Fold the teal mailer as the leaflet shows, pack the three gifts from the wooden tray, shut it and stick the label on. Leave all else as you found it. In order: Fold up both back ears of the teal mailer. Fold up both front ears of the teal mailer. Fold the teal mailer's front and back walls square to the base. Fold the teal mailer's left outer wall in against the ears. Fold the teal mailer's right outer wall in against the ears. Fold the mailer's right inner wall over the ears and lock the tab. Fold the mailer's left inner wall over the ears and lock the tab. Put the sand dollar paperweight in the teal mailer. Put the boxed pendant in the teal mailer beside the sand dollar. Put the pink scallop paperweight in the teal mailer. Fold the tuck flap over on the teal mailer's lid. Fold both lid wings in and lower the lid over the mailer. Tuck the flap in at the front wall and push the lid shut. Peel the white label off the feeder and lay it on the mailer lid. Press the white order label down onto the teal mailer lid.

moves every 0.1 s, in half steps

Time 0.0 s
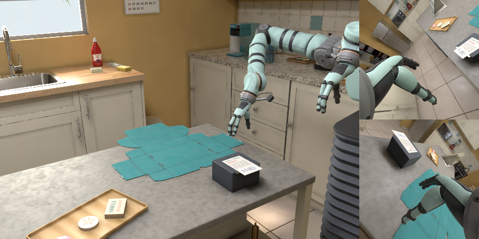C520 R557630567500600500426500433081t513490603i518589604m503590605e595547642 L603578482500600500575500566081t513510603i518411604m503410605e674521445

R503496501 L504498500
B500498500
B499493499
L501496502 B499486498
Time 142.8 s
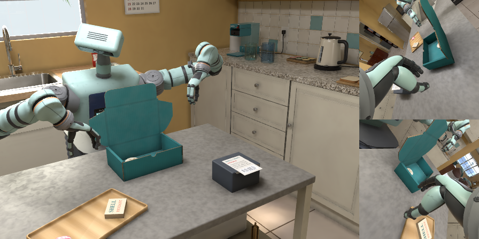C520 R421617500501600500578499563068t513499605i518579606m503579606e346600518 L512603582500600500547500588026t513480604i518442605m503442605e538586669

R559504418498548501500
R571512419498550501500
R575518422498550501500
R572524425496548500500
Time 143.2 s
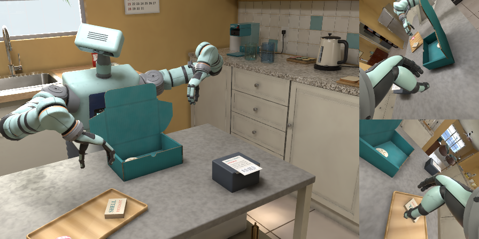C520 R436620481500600501595500530068t513499605i518579606m503579606e361600516 L512603582500600500547500588026t513480604i518442605m503442605e538586669

R568528430496546500500
R557528440497540499500
R545522452496532500500
R526512476496518500500
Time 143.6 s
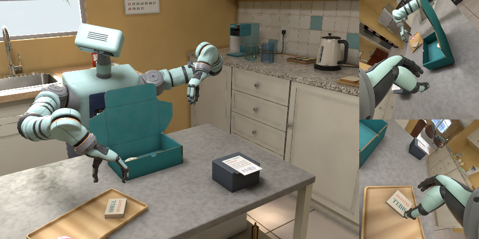C520 R448626469500600501600500504068t513499605i518579606m503579606e375600516 L512603582500600500547500588026t513480604i518442605m503442605e538585669

hold
R501500502
hold
hold
hold
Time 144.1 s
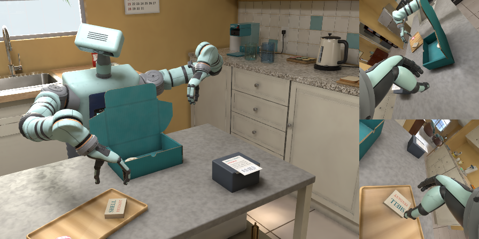C520 R448626468500600500600500503068t513499605i518579606m503579606e376601517 L512603582500600500547500588026t513480604i518442605m503442605e538585669

hold
R498496505
hold
hold
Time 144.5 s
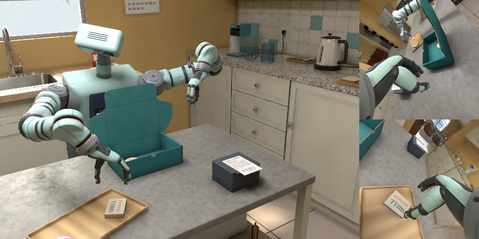C520 R448626469500600500600500503068t513499605i518579606m503579606e376601516 L512603582500600500547500588026t513480604i518442605m503442605e538585669

hold
R499524503499502498500
R500554504499504498500
R500568504
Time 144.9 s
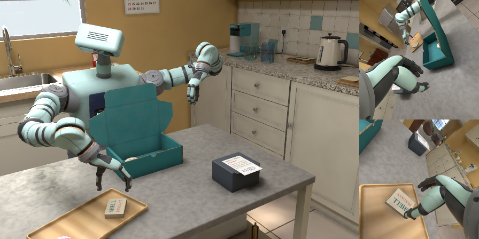C520 R449634469501600499600500501068t513499605i518579606m503579606e375604516 L512603582500600500547500588026t513480604i518442605m503442605e538585669

R499570503500502500500
R499562503500504500500
R497552504
R497538504
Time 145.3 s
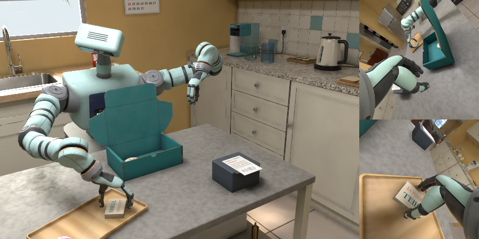C520 R449648469501600500600499500068t513499605i518579606m503579606e373612517 L512603582500600500547500588026t513480604i518442605m503442605e538585669

R499522503500500500500
R499510503
hold
hold
Rt500503500i500498500m500497500
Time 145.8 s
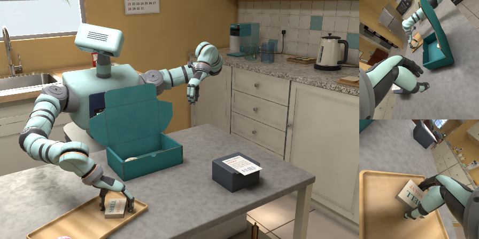C520 R449650469501600500600499500068t513499605i518579606m503579605e373614518 L512603583500600500547500588026t513480604i518442605m503442605e538585669

Rt500505500i500496500m500495500
R496498502
Rt500504500i500496500m500495500
Rt500505500i500496500m500495500
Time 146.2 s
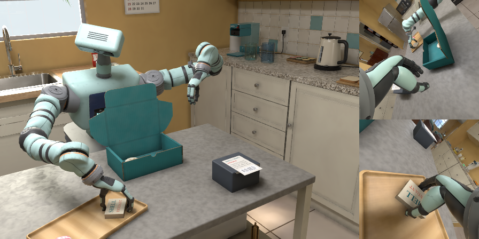C520 R449650469501600500600499500059t513504605i518574606m503576605e373614518 L512603583500600500547500588026t513480604i518442605m503442605e538586669

Ri500496500m500495500
Rt500505500i500496500m500495500
Rt500505500i500496500m500495500
Rt500499500i500496500m500495500
Rt500504500i500498500m500499500
Rt500511500i500495500m500498500
